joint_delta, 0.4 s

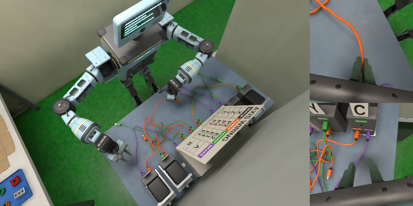R joints 115 78 -95 97 91 -57 -3, 548 -469 158, 47 17 -87, 35 -94 0, 31. L joints 110 18 -101 107 93 -71 -48, 381 -2 73, -14 -15 -98, -71 70 0, 4. Torso joints 440. Base. Camera 808 -385 1198, -37 23 -90, 64 77 -7

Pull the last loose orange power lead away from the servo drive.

L457484471496453522471496 B500500500
